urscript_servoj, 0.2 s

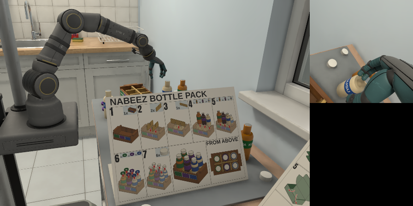R joints -34 28 -19 86 12 31 -3, 577 190 167, -1 0 -100, 97 26 -1, 42, tips 13 12 104, 18 67 105, 3 66 105. Torso joints 487. Base. Camera 219 -988 540, 26 88 -39, 96 -28 2
servoj([-0.5969, 0.4841, -0.3344, 1.5077, 0.2011, 0.5428, -0.0516])
rq_move(121)
set_thumb([0.013, 0.012, 0.104])
set_index([0.018, 0.067, 0.105])
set_middle([0.003, 0.066, 0.105])
set_torso([0.487])
set_base([0.000, 0.000, 0.0000])

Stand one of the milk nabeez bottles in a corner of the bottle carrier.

servoj([-0.4750, 0.6321, -0.2902, 1.2576, 0.2589, 0.6396, -0.1250])
set_index([0.018, 0.068, 0.105])
set_middle([0.003, 0.067, 0.106])
